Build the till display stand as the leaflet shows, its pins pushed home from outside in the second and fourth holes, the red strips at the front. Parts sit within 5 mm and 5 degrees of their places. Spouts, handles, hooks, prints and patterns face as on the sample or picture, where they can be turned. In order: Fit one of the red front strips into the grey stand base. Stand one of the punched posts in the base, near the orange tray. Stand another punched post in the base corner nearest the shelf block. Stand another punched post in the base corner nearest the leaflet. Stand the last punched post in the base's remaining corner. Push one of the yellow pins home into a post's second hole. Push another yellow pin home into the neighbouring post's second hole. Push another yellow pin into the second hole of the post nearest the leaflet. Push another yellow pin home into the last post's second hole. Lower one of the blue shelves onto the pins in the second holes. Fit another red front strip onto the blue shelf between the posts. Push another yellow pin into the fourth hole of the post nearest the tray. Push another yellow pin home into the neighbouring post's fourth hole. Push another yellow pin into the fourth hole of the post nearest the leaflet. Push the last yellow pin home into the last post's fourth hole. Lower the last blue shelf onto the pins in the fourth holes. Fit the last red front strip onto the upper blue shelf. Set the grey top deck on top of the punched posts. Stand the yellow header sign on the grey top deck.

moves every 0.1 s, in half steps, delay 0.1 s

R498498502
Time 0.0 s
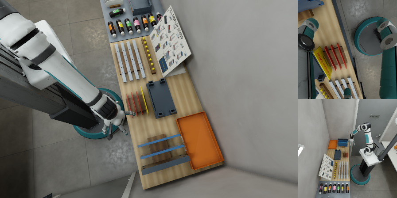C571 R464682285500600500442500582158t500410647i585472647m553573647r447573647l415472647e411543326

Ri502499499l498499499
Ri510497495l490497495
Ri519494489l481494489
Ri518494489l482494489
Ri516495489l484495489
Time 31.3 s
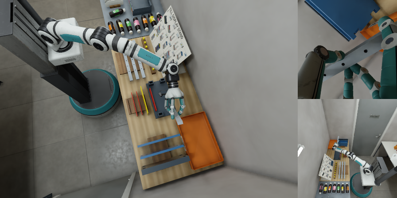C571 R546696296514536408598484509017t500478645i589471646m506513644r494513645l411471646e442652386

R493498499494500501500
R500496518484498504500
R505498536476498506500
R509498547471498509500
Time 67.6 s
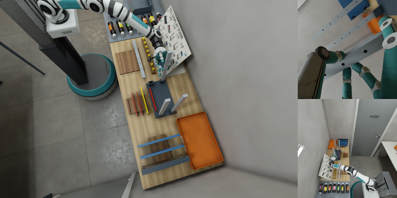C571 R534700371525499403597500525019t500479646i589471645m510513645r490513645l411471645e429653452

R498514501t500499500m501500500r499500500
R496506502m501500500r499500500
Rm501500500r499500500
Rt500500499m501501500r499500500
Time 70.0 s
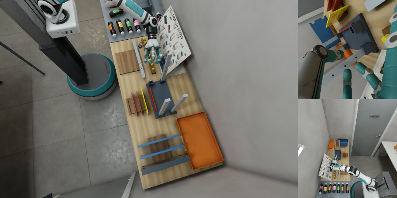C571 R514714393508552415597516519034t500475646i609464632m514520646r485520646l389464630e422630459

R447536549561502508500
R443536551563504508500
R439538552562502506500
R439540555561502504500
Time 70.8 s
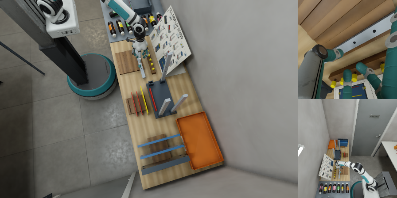C571 R490733418500599486596503527037t500474647i610464631m515522646r485521647l388463629e409614452

R485514515515500499500
hold
hold
hold
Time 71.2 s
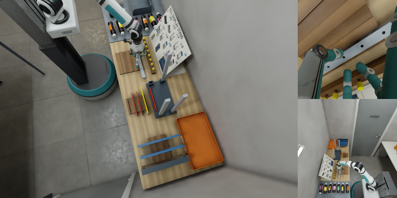C571 R487737422501600500596499527037t500474647i610464631m515522646r485521647l388463629e408614450

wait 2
R499500498
hold
R497498499
hold
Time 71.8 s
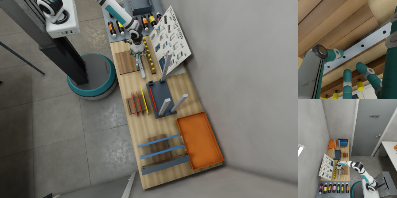C571 R487737422501600500596499527037t500474647i610464631m515522646r485521647l388463629e409614449

hold
R498506501
R498514501501500502500
R497522499
R497528499
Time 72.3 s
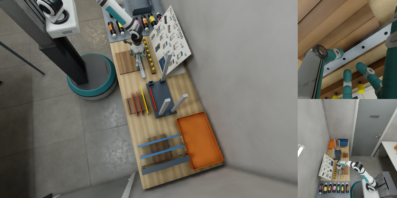C571 R487739422500600500596500527037t500474647i610464631m515522646r485521647l388463629e409615449

R498528501
R498522501
hold
Rt500502500i503499498m499499500r501499500
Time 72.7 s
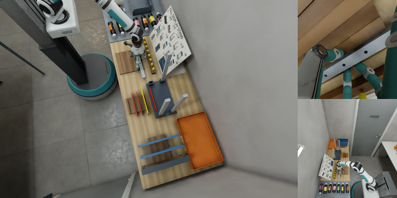C571 R487744422500600500596500527036t500474646i610464631m515522646r485522646l388463629e411618448

Rt500505500m498496500r502496500
hold
R498506501t500505500m497496500r502496500
Rt500505500m497496500r503496500
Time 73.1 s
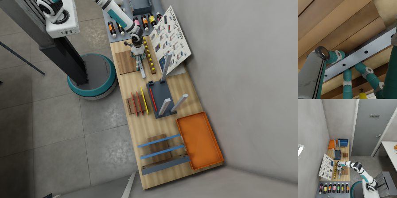C571 R487744422500600500596500527028t500479646i612463629m513518646r487518646l388463629e412618448

Rm497496500r503496500
Rt500501499m499499499r501499499
Rt500511494i497501503m494492495r506492495l503501502
Rt500521487i495502504m489485489r511485489l506502505
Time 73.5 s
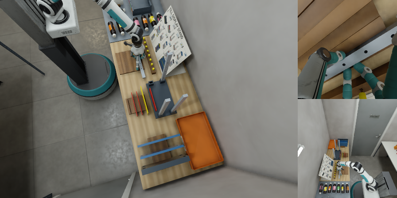C571 R487744422500600500596500527026t500480647i613463629m512517647r488517647l388463629e411618448

Rt500527482i494502505m486480485r514480485l506502505
Ri494502505m489481487r511481487l506502505
Ri494502505r509481488l506502505
Rt500525484i494502504m492481488r508481488l506502504
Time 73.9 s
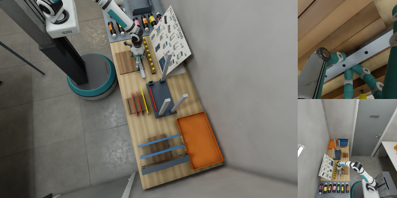C571 R486745422500600500596500527020t500482645i605466636m508516645r492516645l396466636e412618448

Ri494502504m493480488l506502504
Ri494502504r507480488l506502504
Ri493502504l506502504
R500502500i493502504m493480488r506480488l507502504
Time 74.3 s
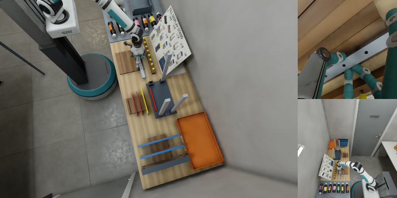C571 R486745422500600500596500527020t500482645i599468640m508516645r492516645l402468640e412618448

R500494500i494502504m494479488l507502504
R498484501t500525483i495502503l506502503
R498464501
R497448499t500526482i497501501m495480488r505480488
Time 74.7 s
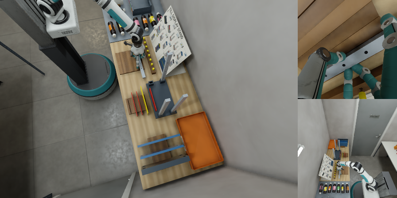C571 R487742422500600500596500527020t500481645i591470644m508515645r492515645l410470645e410616449

R497452499
R498468501
R498484501m496479488r504479488
hold
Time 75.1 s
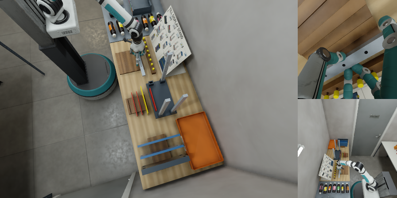C571 R487735422500600500596500527020t500481645i589471645m508515645r491515645l410470645e408613449

hold
R507488483490502498500
R514478463482504496500m497479489r503479489
R523468445473506496500
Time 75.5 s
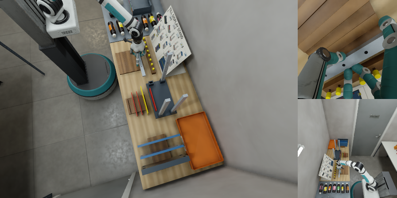C571 R488733419501600496597500526020t500481646i589471645m509515645r491515645l410471645e408613450

R525462432468508494500
R526456430464508492500
R523452429464508492500m498479489r502479489
R523452431464508492500
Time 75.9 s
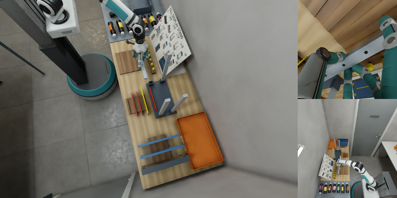C571 R494725404504596473598501520020t500481646i589471645m509515645r491515645l410471645e408613450

R521452432463506490500
R521454432463506490500m499479489r501479489
R522454434463506490500
R522456434463506490500
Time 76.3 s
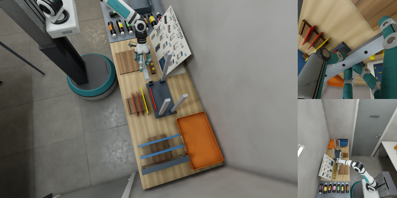C571 R499715388508585448599499515020t500481646i589471645m509515645r491515645l410471645e408613450

R520454435464506487500
R516450433463506486500m500479490r500479490
R512446433465504485500
R512444433465502485500
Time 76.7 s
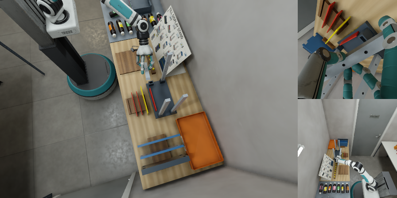C571 R503705373513568428599494512020t500481646i589471645m509515645r491515645l410471645e410616449

R511442431466502482500
R510448429467500484500m501478490r499479490
R509458432467498486500
R507480444473498487500
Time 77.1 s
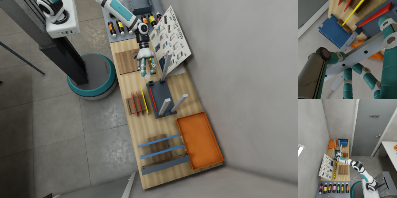C571 R506693357519546414598485514020t500481646i589471645m510515645r491515645l410471645e410617446

R504498461479500491500
R501502481488500495500
R499498494t500527481m502479489r498479490
hold
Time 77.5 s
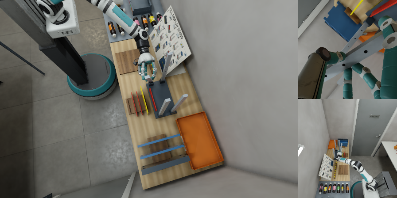C571 R508693350522534409597481516020t500481646i589471645m510514645r491515645l410471645e412622443

R496496502498500501500
Rm502479490r497479490
hold
hold
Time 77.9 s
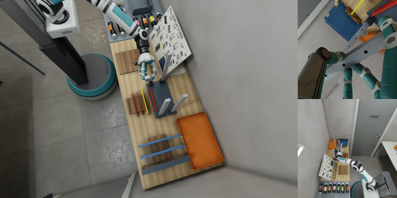C571 R508692350522534408597482516020t500481646i589471645m510514645r491515645l410471645e412622443

Rm503479490r496479490
R496496502
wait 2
R496498502m504479491r495479491
R496500502
R496504502502500499500
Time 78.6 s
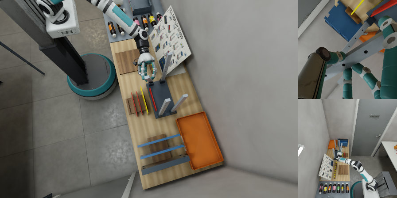C571 R508693350522534408597482516020t500481646i589471645m510514645r490514645l410471645e412622443

R497508504
R496510502
R496510500
R493506495m505479491r494479491
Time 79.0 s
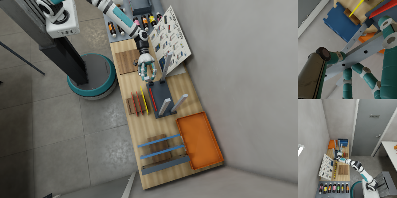C571 R508695350522535409597482516020t500481646i589471645m510514645r490514645l410471645e412622442

R492502493
R493498495497500499500
R494498501494500501500
R499498519484498504500
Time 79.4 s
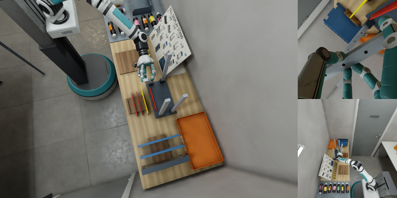C571 R507696348522533408597482516020t500481646i589471645m510514645r490514645l410471645e412623442

R505498536476498506500t500528480m507478491r494479491
R510498545471498509500
R511498546469498510500
R509498547469496510500
